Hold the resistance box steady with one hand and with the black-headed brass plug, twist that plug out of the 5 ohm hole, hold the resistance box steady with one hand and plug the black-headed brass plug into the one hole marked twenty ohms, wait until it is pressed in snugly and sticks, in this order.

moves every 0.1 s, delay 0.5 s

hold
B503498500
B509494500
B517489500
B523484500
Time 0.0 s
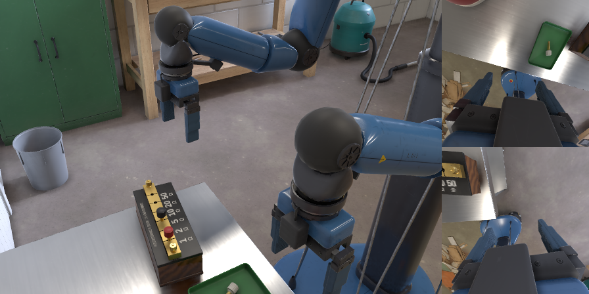C535 R477625445500600500442500582094e544592479 L530625348500600500443500582094e597588385

B525482500
B524484499
B519488499
B511493500
hold
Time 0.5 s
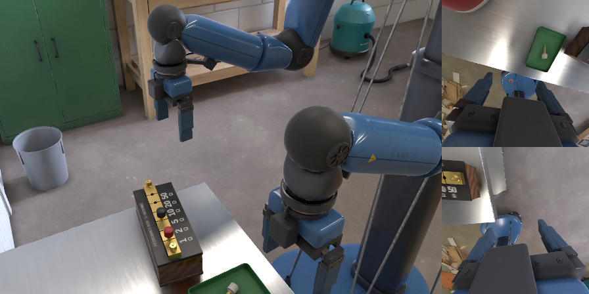C535 R470624445499600500442500582094e537592479 L523624348499600500443500582094e589588385

hold
hold
hold
hold
hold
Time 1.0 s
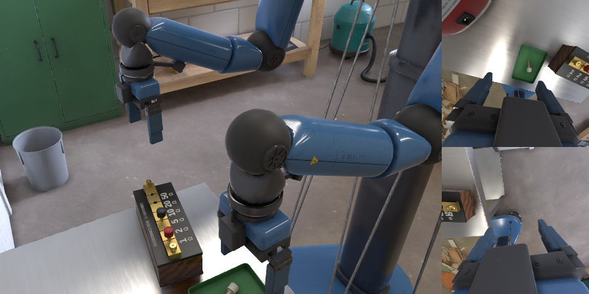C535 R458625444500600500442500582094e526592479 L511625348500600500443500582094e579588385

hold
hold
hold
R501499497497496502500 L497499504500500500460
R500500492494491503500 L491499509500500500460
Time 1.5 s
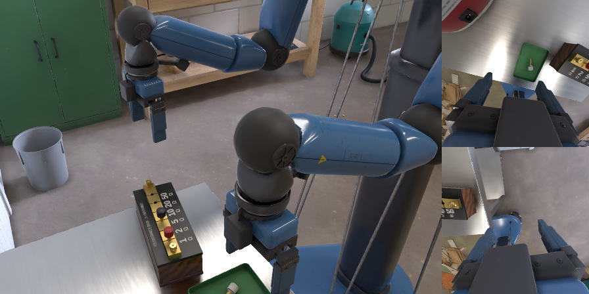C535 R459625445500600500442500582094e527592479 L512625348500600500443500582094e580588385

R501501486491485502500 L483498516500500500460
R502501480488479503500 L477497521
R503501478486476504500 L474497524500500500460
R504501477485474504500 L473497526500499500465
R505501476484474505500 L473497526
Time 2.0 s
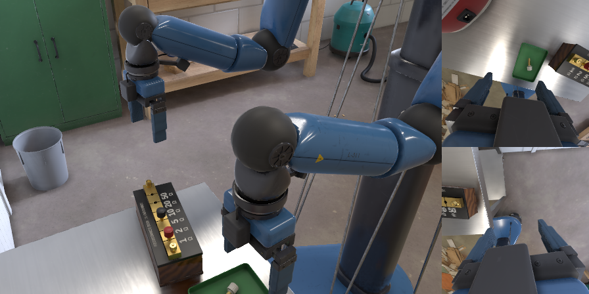C535 R459625443498600497439501579094e527592479 L511624349500600500443500582094e579588385

R505502476484474505500 L473497526
R505502477484474505500 L473499526
R504502477484474505500 L472500526
R505503477484474504500 L472500526
R506503478485474504500 L473499526500499501500
